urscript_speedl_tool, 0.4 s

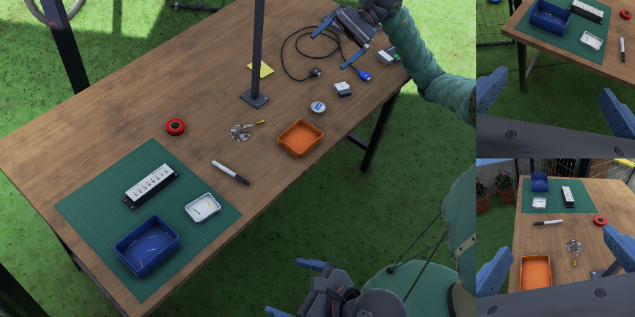R 264 851 1028, -75 39 -53, -65 -31 69, 110. L 110 903 363, -65 59 47, 56 -4 83, 110. Camera 1906, 1 80 61, 100 -1 0

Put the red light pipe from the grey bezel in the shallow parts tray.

speedl(in_tool([-0.001, 0.000, 0.000, 0.00, 0.00, 0.00]), a=5) # right
rq_move(0) # right
speedl(in_tool([0.066, 0.042, 0.137, 0.08, 0.01, -0.05]), a=5) # left
rq_move(0) # left
